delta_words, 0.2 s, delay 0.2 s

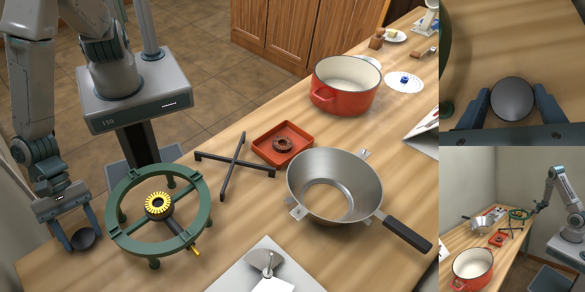R -333 638 319, 34 77 -54, -84 0 -53, 57. Camera 657, -3 73 68, 100 4 0

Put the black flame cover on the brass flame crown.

R up 11 tipaway 0 close 10
